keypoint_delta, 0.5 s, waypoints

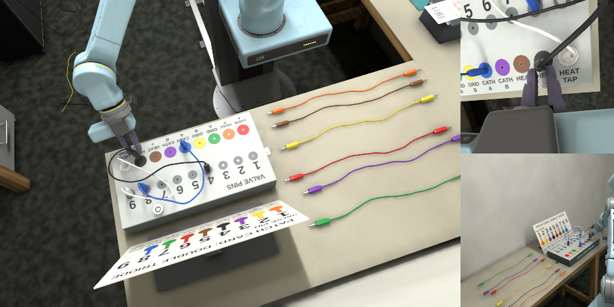R -282 679 336, 24 83 -51, -95 9 -31, 11. Camera 780, -6 91 42, 100 7 0

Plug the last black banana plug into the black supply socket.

R506502502481495483501491490
